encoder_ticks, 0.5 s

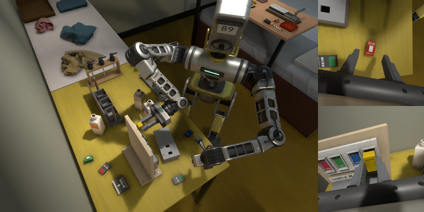R joints 123 18 -134 126 -137 107 141, 485 -202 216, 82 -55 -18, -56 -83 0, 23. L joints 72 25 -69 78 -89 100 90, 463 85 66, -27 -21 -94, -62 79 0, 52. Torso joints 328. Base. Camera 906 73 995, -56 -26 -79, -41 91 0
3444,2257,524,3482,495,3269,3649,23,2868,2331,1264,2936,1040,3185,3076,52,328,0,0,2048

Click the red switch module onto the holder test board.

3444,2271,502,3457,467,3240,3631,0,2868,2330,1264,2934,1040,3185,3075,52,328,0,0,2048
